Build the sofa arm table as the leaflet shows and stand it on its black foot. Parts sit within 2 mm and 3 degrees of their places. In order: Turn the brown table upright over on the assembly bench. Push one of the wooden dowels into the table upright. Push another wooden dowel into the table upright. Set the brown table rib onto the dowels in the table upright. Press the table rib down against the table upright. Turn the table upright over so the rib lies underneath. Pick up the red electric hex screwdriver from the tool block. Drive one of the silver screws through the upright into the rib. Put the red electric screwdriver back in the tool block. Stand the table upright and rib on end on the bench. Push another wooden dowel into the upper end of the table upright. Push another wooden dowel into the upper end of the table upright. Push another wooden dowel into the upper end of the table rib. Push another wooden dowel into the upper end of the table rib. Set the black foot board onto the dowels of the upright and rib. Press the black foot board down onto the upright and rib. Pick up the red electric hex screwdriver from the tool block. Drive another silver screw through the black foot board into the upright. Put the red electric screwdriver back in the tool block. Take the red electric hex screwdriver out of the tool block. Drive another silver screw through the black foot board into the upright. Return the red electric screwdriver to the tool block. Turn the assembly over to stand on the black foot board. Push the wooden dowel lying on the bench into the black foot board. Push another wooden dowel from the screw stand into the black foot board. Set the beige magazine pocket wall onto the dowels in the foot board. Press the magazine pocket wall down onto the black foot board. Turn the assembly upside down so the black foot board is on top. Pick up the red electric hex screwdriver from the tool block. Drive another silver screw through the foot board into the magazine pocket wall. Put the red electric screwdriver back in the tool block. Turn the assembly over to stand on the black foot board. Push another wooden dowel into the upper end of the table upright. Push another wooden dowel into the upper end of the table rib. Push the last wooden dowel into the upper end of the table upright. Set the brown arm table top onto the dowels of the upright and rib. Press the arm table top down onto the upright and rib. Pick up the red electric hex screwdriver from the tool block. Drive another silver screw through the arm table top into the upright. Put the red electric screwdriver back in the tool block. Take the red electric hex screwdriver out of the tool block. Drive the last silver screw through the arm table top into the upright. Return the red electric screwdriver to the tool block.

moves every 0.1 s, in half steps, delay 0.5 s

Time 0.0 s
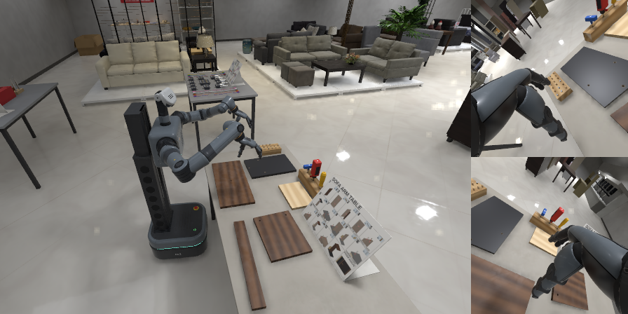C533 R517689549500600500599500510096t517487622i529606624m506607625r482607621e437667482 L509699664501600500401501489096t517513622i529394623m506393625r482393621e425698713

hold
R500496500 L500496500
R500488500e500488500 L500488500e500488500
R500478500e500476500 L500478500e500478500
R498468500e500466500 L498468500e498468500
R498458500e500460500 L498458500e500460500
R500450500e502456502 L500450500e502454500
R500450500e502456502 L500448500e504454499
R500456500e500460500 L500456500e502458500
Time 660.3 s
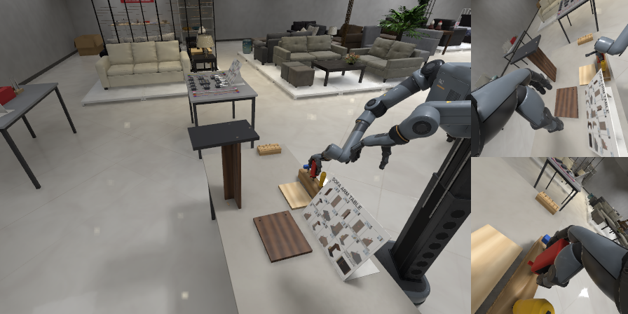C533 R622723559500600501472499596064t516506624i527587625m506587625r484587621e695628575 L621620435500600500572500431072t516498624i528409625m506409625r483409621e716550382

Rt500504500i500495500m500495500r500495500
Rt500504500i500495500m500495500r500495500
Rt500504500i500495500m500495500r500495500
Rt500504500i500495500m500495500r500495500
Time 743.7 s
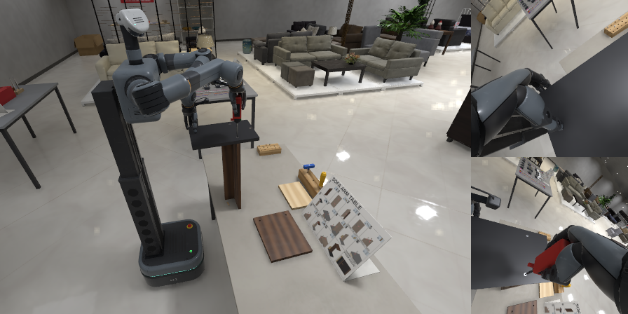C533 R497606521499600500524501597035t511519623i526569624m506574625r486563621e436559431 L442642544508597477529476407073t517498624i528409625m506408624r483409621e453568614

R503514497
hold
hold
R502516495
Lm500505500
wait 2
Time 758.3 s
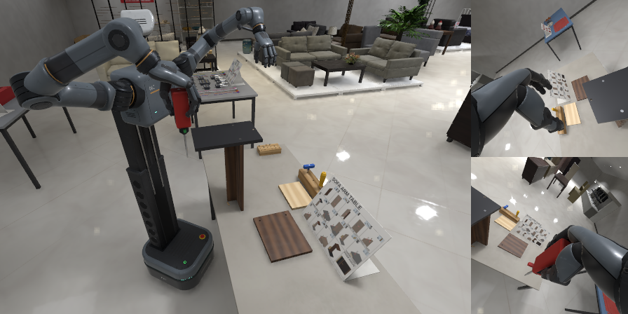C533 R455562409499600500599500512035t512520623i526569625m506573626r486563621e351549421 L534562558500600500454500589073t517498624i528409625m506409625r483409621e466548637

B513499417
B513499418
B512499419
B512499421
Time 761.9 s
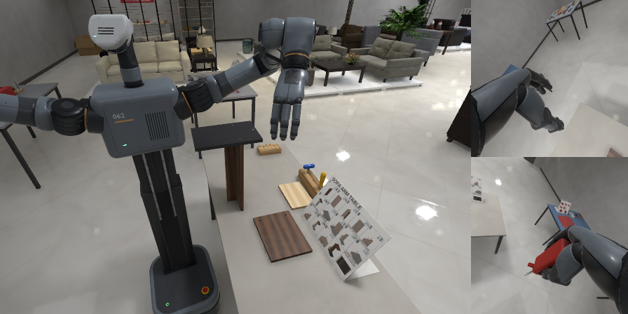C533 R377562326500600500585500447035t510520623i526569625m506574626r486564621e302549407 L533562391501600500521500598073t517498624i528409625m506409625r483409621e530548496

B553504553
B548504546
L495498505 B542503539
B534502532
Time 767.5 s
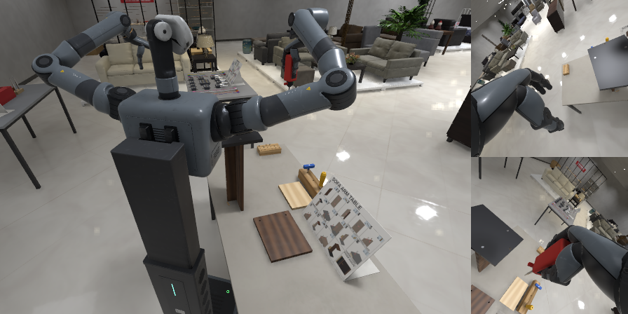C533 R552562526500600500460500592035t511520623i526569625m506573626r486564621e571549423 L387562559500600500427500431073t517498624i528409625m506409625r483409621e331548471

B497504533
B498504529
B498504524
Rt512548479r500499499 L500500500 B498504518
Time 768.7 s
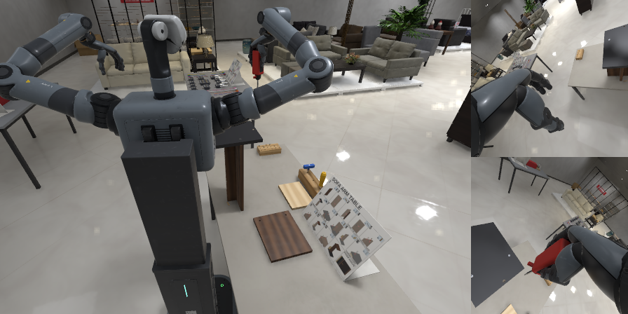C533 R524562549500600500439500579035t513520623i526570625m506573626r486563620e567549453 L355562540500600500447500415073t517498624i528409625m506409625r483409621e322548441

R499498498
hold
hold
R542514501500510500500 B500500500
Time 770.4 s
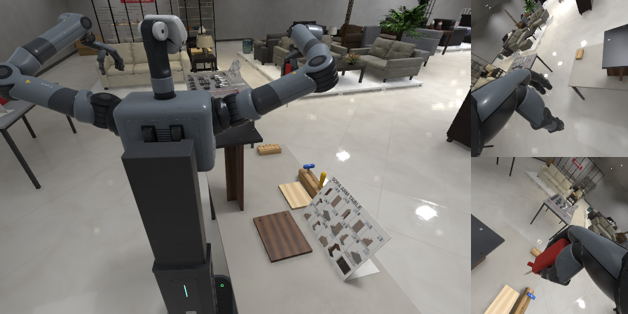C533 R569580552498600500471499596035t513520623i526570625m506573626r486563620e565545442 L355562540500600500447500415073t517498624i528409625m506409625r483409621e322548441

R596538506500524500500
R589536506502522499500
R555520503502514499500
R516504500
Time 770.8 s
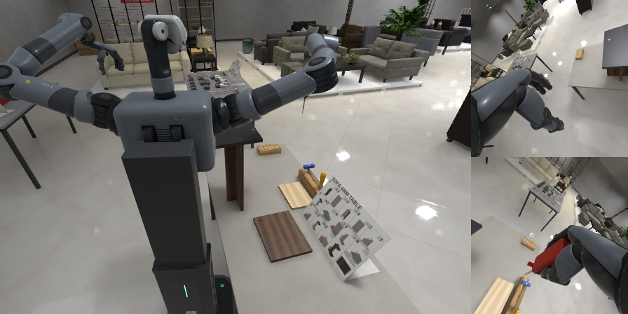C533 R591589553497600501488499599035t513520623i526570625m506573626r486563620e566548446 L356562540500600500447500415073t517498624i528409625m506409625r483409621e322548441

hold
hold
hold
hold
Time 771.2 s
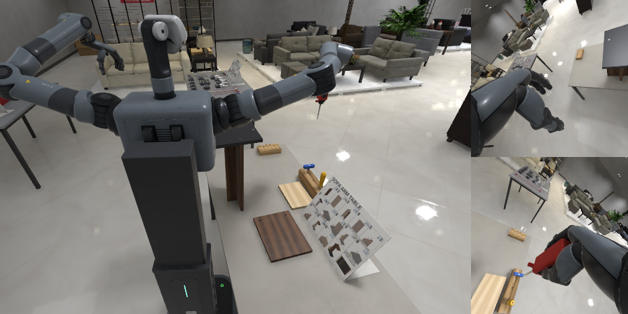C533 R609597554497600502504498600035t510520623i526569625m506574626r486563621e568552452 L355562540500600500447500415073t517498624i528409625m506409625r483409621e322548441

R500496500t512548479m500480493
R500496500
hold
hold
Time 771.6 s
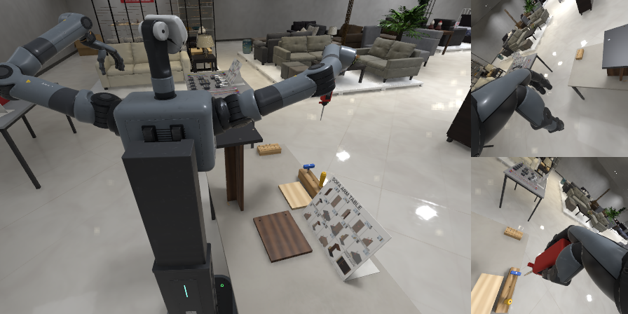C533 R612598554497600502506498600035t510520623i526569625m506574626r486563621e568553453 L355562540500600500447500415073t517498624i528409625m506409625r483409621e322548441

hold
R497498499 L496502498
R497506499e501508502 L499508498e500508500
R500516500e501518502 L500516500e500518500
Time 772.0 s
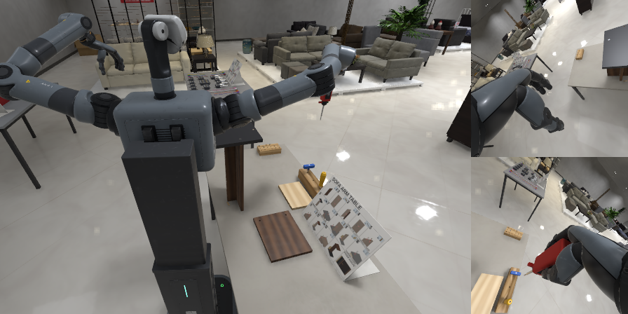C533 R612598555497600502506498600035t511520623i526570625m506574626r486563621e568553453 L356562540500600500447500415073t517498624i528409625m506409625r483409621e322548441

R500522500e501528502 L500524500e501526502
R499530498e500534500 L500534500e500534500
R499538498e500540500 L499542498e500540500
R499542498e500542500 L496548498e501542497
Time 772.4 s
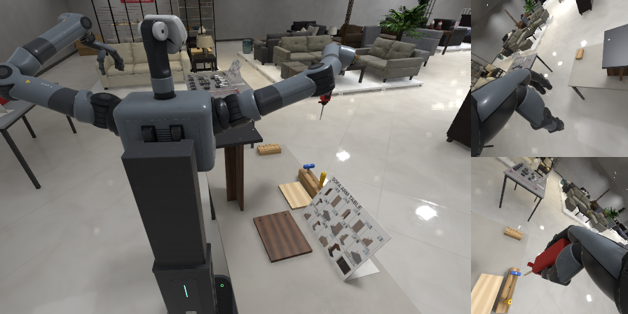C533 R611597555498600502506498600035t511520623i526570625m506574626r486563621e568553453 L355562540500600500447500415073t517498624i528409625m506409625r483409621e322548441

R497548499e500542500 L497552499e500542496
R497542499e500540500 L499544498e499542498
R499540498e500540500 L499542498e500542500
R499538498e500542500 L497542499e500542500
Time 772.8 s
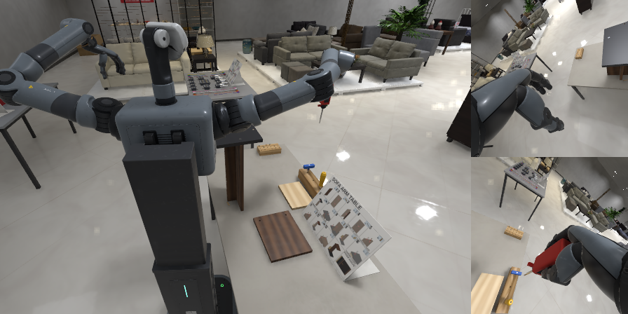C533 R612603555497600502506498600035t512520623i526570625m506574626r486563621e568558453 L356568540500600500447500415073t517498624i528409625m506409625r483409621e322554441

R499540498e500542500 L497542499e500542500
R499536498e501540502 L499538498e501542502
R499536498e500542500 L499540498e500542500
R499538498e500542500 L499542498e500542500
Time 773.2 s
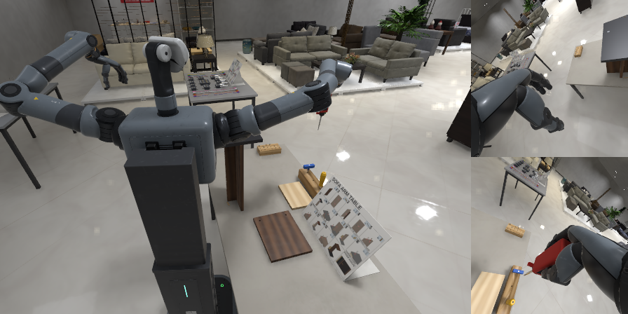C533 R611614555497600502506498600035t512520623i526570625m506574626r486563621e568568453 L356579540500600500447500415073t517498624i528409625m506409625r483409621e322563440

R499542498e500542500 L499544498e500542500
R498536501e500540500 L497540499e500542500
R497538499e500540500 L497540499e500540500
R499538498e500540500 L499540498e500540500
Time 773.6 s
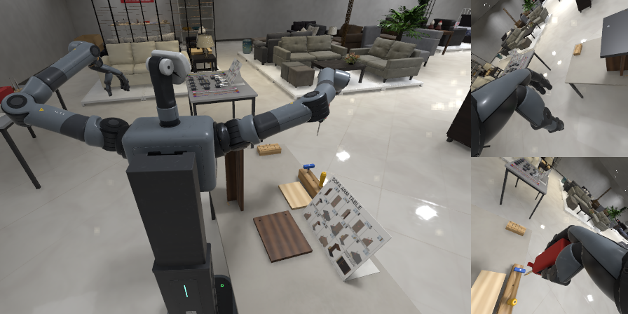C533 R612623555497600502506498600035t512520623i526570625m506574626r486563621e568577453 L355588540500600500447500415073t517498624i528409625m506409625r483409621e322572440

R499534498e500540500 L499536498e501540502
R499534498e500540500 L499538498e501540502
R499538498e500540500 L500542500e500540500
R499538498e501540502 L500542500e500540500
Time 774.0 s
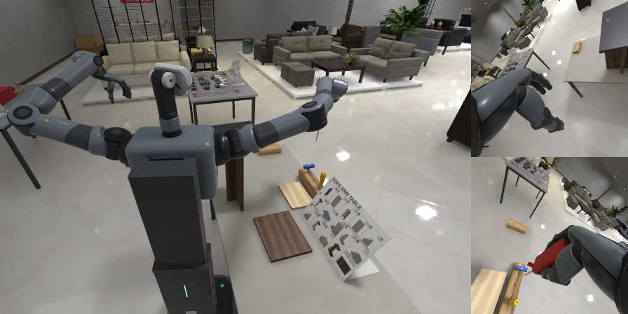C533 R612634555497600502506498600035t512520623i526570625m506574626r486563621e568588453 L355598540500600500447500415073t517498624i528409625m506409625r483409621e322584440

R499538498e501542502 L497540499e500540500
R497538499e501542502 L497540499e500542500
R499540498e501542502 L499542498e500542500
R499536498e501542502 L499540498e500542500
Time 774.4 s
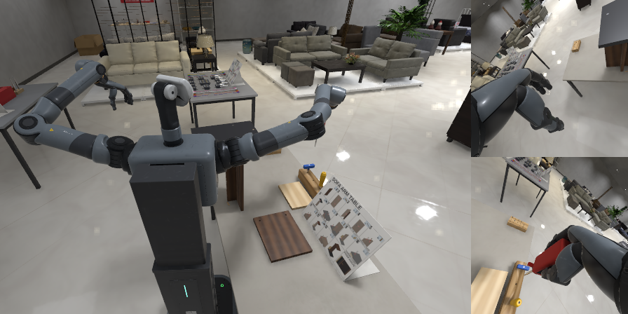C533 R611641555497600502506498600035t512520623i526570625m506574626r486563621e568595453 L355606540500600500447500415073t517498624i528409625m506409625r483409621e322591440

R500536500e501542502 L499540498e500542500
R499538498e501542502 L499542498e500542500
R499536498e500542500 L499540498e501542502
R499528498e500540500 L497530499e500542504
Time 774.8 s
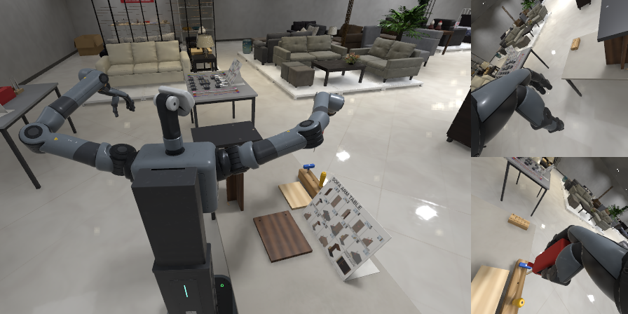C533 R611651555497600502506498600035t512520623i526570625m506574626r486563621e568604453 L355615540500600500447500415073t517498624i528409625m506409625r483409621e322600440

R499520498e501532502 L497524499e500532504
R497510499e501518502 L499516498e499518503
hold
hold
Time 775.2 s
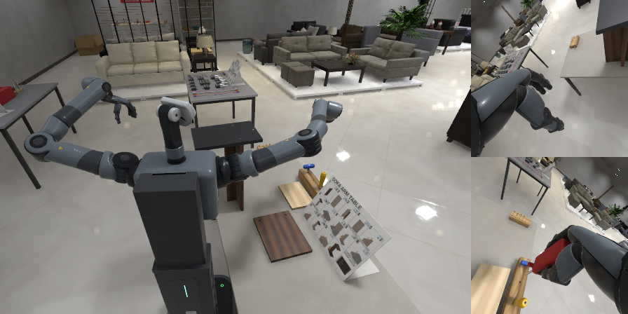C533 R611660555497600502506498600035t512520623i526570625m506574626r486563621e568614453 L355625540500600500447500415073t517498624i528409625m506409625r483409621e322609440

R502504499
R510536506500494500500
R520570511499490498500
R524588514499488498500
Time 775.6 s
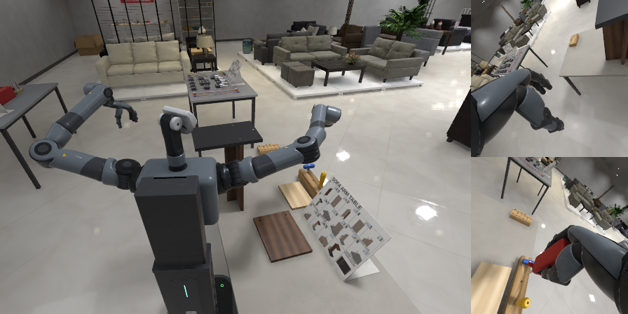C533 R611665555497600502506498600035t512520623i526570625m506574626r486563621e568620453 L355630540500600500447500415073t517498624i528409625m506409625r483409621e322616441

R526590513500488500500
R525588511500488500500 L500500500
R519582510500490500500
R512568505499494498500
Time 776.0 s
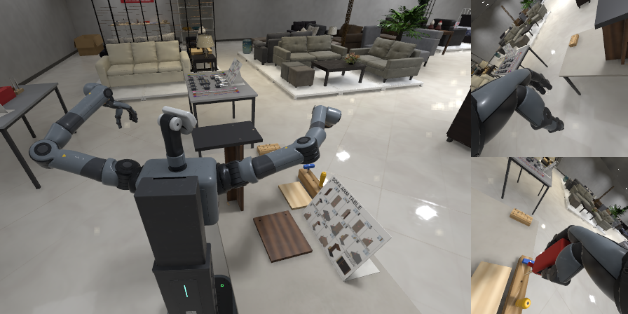C533 R612668555497600502504498600035t512520623i526570625m506574626r486563621e568622454 L355630540500600500447500415073t517498624i528409625m506409625r483409621e322616441

R505550501
R500524500
R499504498
hold
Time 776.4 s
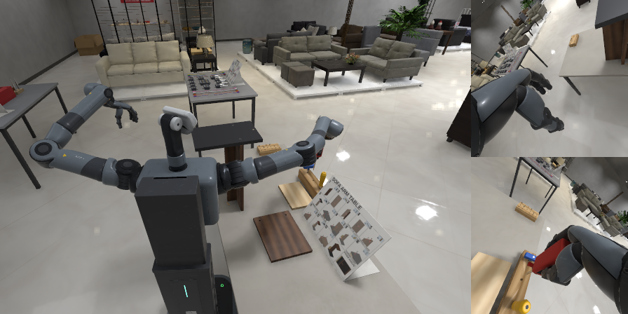C533 R618688558497600502494498600035t512520623i526570625m506574626r486563621e569632464 L356630540500600500447500415073t517498624i528409625m506409625r483409621e322616441

hold
R499506498502500499500
R501514497503500498500
R502516496
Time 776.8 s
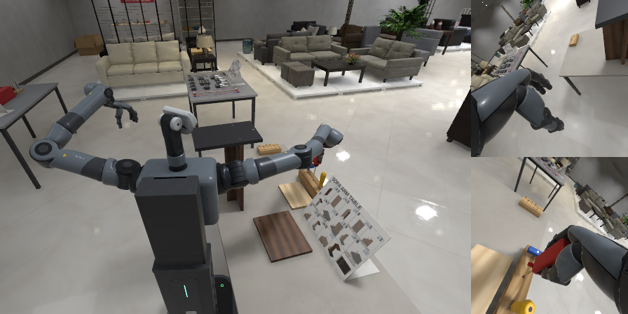C533 R620700559497600501491499600035t512520623i526570625m506574626r486563621e569639468 L356630540500600500447500415073t517498624i528409625m506409625r483409621e322616441

R502514496502500496500
R500512500
R497508499
R499504498
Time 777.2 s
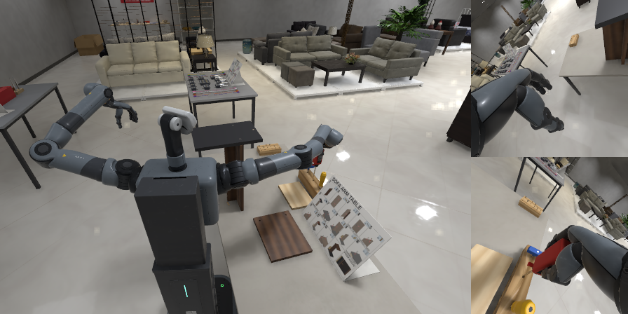C533 R620700559498600502492498600035t512520623i526570625m506574626r486563621e569639468 L355630540500600500447500415073t517498624i528409625m506409625r483409621e322616441

hold
hold
hold
R498500501
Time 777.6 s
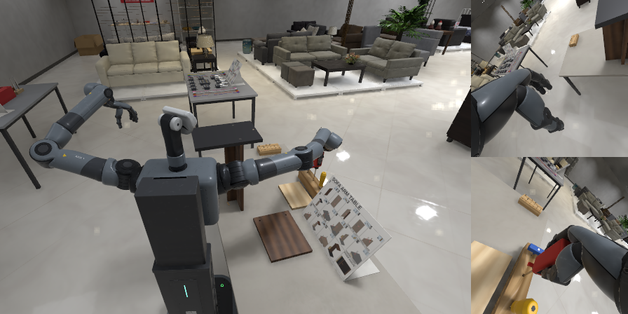C533 R620704559500600504491496600035t512520623i526570625m506574626r486563621e569640467 L355630540500600500447500415073t517498624i528409625m506409625r483409621e322616441

R498504501
R498506501
R499506498t512548479m500480492
R499504498
R499502498
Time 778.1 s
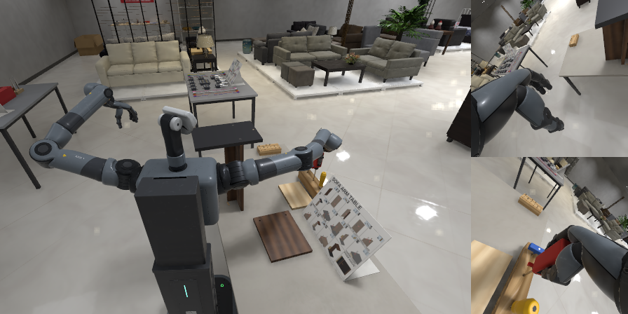C533 R620705559500600504491496600035t512520623i526570625m506574626r486563621e569640467 L355630540500600500447500415073t517498624i528409625m506409625r483409621e322616441

hold
R500498500
hold
hold
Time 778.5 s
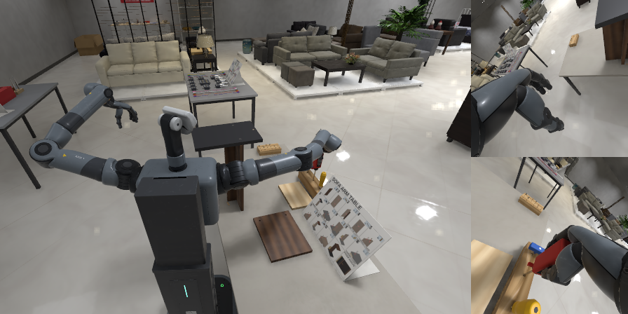C533 R620707559500600504491496600035t512520623i526570625m506573626r486563620e569641467 L355630540500600500447500415073t517498624i528409625m506409625r483409621e322616441

hold
hold
R499496498
hold
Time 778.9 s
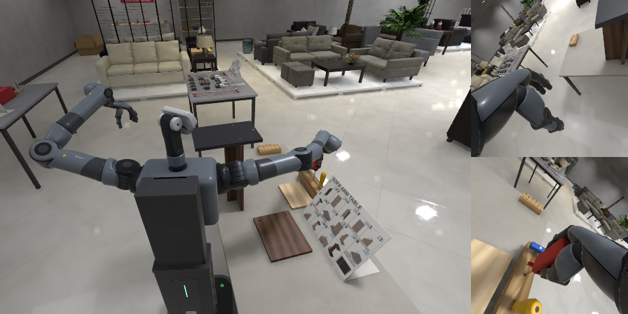C533 R620708559500600504491496600035t514519623i526570625m506573626r486563620e569642468 L355630540500600500447500415073t517498624i528409625m506409625r483409621e322616441

Rt508548478m500481493r500500501
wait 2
R499502498
R499506498
R500508500
R500508500
R499508498
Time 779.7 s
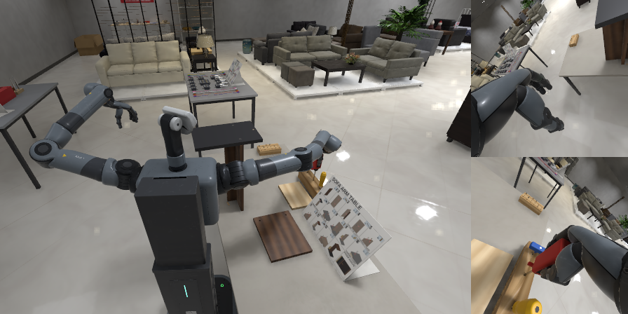C533 R620708559500600504491496600035t512520623i526570625m506573626r486563621e569642468 L355630540500600500447500415073t517498624i528409625m506409625r483409621e322616441

R499508498
hold
hold
hold
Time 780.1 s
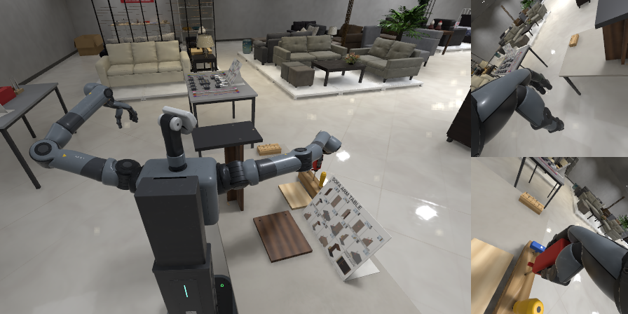C533 R620710559499600504491496600035t512520623i526570625m506573626r486563621e569642468 L355630540500600500447500415073t517498624i528409625m506409625r483409621e322616441

R499510498
R499522498
R500526500
R499528498
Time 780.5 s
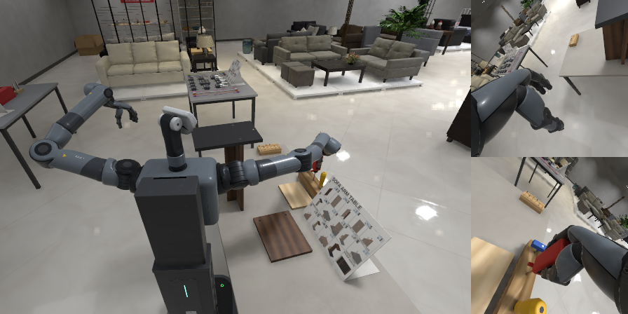C533 R620712559499600504491496600035t512520623i526570625m506573626r486563621e569643468 L355630540500600500447500415073t517498624i528409625m506409625r483409621e322616441

R499540498
R502546499
R504522500498500501500
R499506498e496504514
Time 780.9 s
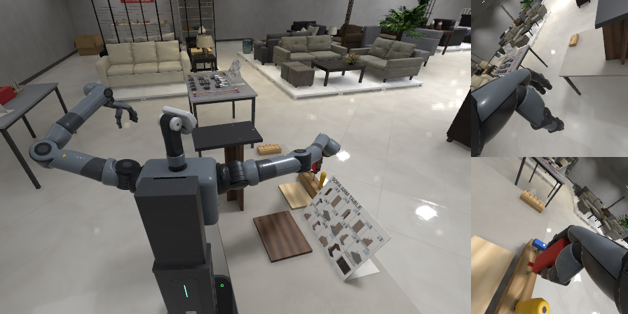C533 R620714559500600504491496600035t512520623i526570625m506573626r486563621e569645469 L355630540500600500447500415073t517498624i528409625m506409625r483409621e322616441

R496502498e496502509
R498504497e498500504
R501504497
hold
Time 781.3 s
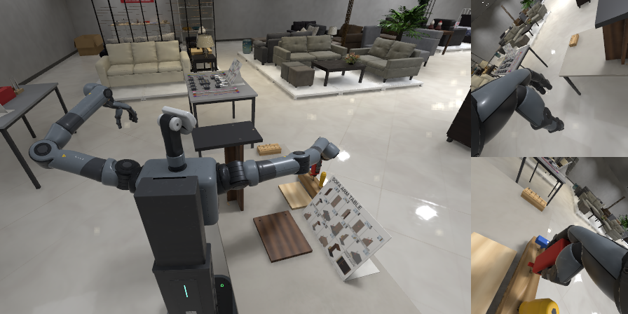C533 R620721559499600504491496600035t511520623i526569625m506573626r486563621e568649470 L355630540500600500447500415073t517498624i528409625m506409625r483409621e322616441

hold
hold
R501500497t507537488i498477492m500485495
R501500497t502514498i499492498m500495499
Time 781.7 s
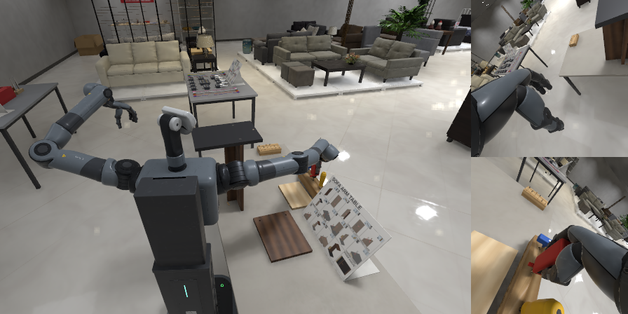C533 R620722559499600504491496600035t511520623i526570625m506573626r486563621e567649472 L355630540500600500447500415073t517498624i528409625m506409625r483409621e322616441

Rt500499500i500501500m500501500r500501500
Rt500499500i500501500m500501500r500502500
Rt500499500i500501500m500501500r500503500
Rt500498500i500501500m500501500r500503500
